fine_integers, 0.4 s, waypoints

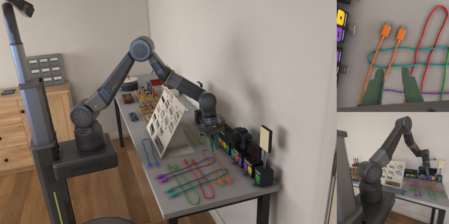R 582 -352 942, 5 -19 -98, -97 -25 0, 26. Base. Camera 25 -1458 1619, 28 89 -37, 94 -33 -7
58213,-35233,94245,23775,-18506,2319,2551,0,0,0

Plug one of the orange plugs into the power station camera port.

61126,-41990,86238,17942,-22954,2541,2551,0,-5,0
